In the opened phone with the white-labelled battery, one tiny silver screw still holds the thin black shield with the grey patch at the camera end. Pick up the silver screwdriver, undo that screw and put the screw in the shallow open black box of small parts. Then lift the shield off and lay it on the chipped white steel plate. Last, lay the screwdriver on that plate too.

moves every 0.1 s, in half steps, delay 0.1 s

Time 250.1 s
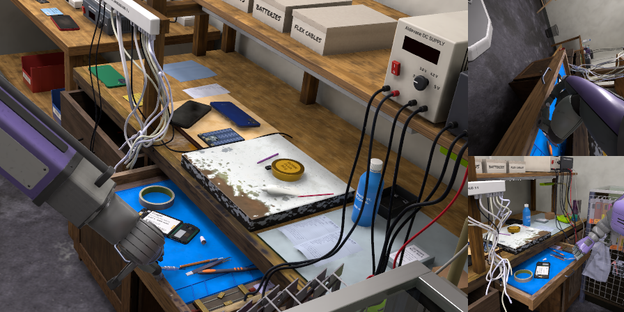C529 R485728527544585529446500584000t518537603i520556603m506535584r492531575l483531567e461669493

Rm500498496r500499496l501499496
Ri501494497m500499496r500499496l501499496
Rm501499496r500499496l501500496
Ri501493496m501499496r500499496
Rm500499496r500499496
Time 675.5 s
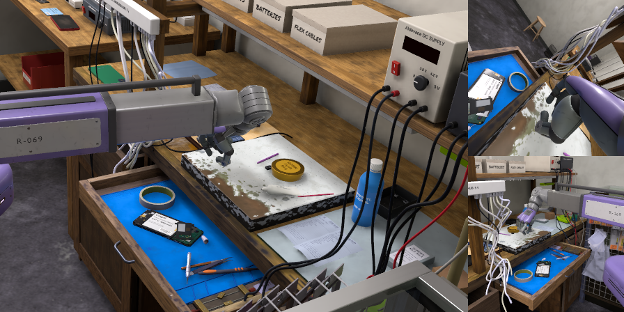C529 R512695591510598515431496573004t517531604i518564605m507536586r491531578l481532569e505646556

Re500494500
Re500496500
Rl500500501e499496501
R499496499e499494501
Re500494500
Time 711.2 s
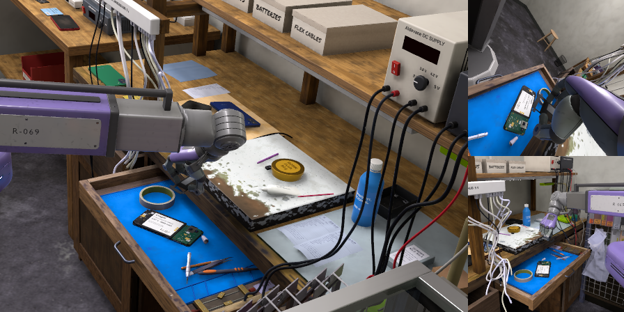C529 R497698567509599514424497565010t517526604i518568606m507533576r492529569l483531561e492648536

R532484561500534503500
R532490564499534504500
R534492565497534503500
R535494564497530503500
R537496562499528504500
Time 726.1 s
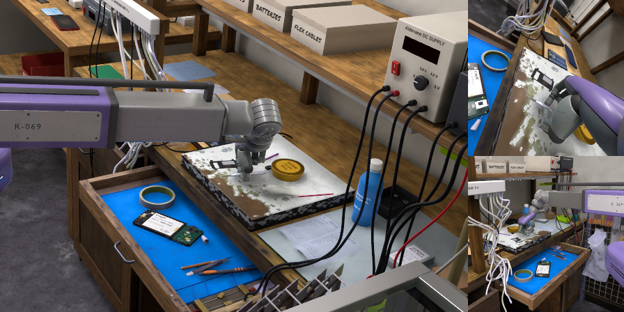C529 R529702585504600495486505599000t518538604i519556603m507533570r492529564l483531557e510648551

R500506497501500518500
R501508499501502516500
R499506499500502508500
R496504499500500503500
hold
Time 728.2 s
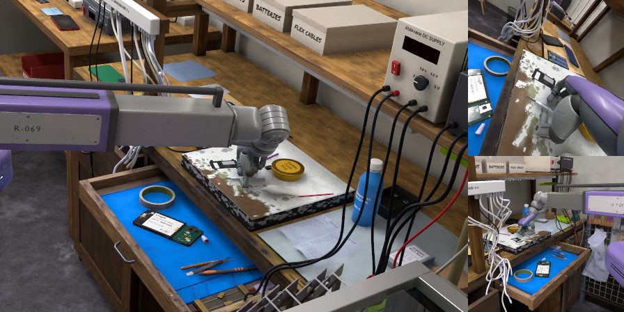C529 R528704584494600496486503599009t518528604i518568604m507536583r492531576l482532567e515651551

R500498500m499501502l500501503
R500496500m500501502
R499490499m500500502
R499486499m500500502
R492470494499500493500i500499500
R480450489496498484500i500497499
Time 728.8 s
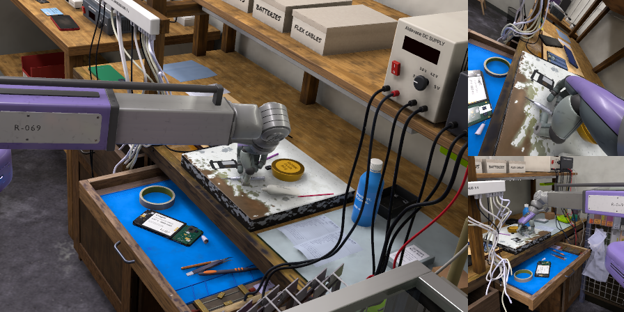C529 R529702584495600496486503599011t518528604i517570606m506536586r492532578l482533570e515649551

R463440480493498476500
R449450472492498475500
R439462464492498477500i500499500
R435468460490498479500
R435470460489498480500
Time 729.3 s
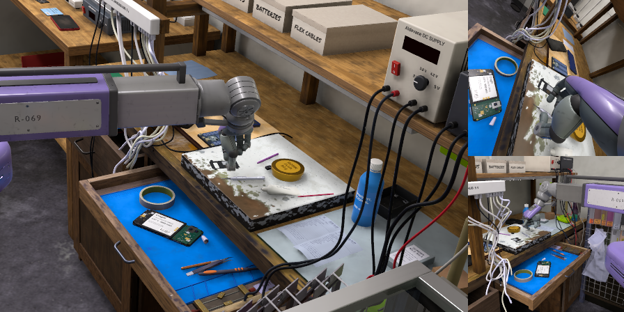C529 R518690578514598490486512598009t517528604i517568605m506536587r492532578l482533570e498638548

R435470460489496480500
R449476469492496483500
R472488483
hold
hold
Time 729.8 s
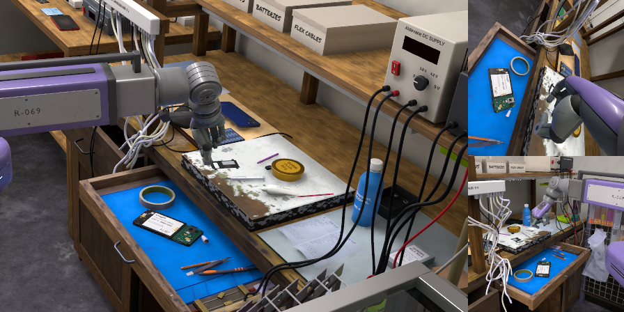C529 R507685571527595484486521597009t517528604i517568606m506536587r492532578l482533570e478632544

hold
hold
hold
hold
hold
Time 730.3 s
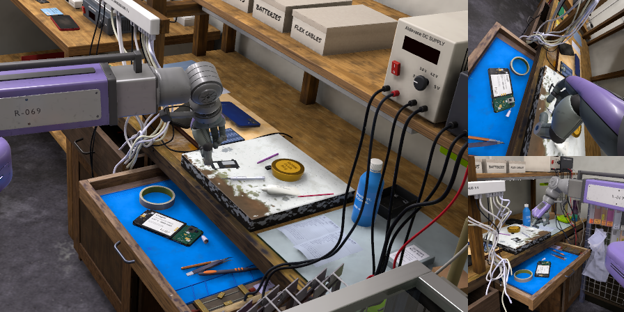C529 R507685571527595484486521597009t517528604i517568606m506536587r492532578l482533570e478632544

hold
hold
hold
hold
hold
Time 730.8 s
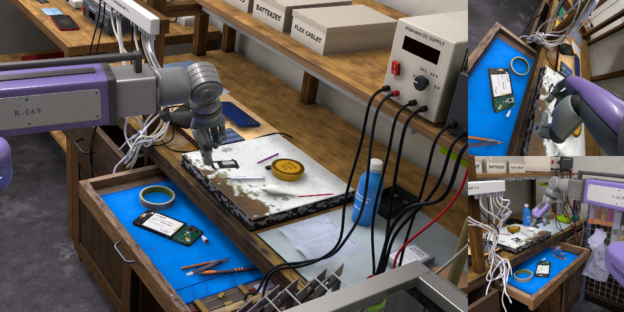C529 R507685571527595484486521597009t517528604i517568606m506536587r492532578l482533570e478632544

done
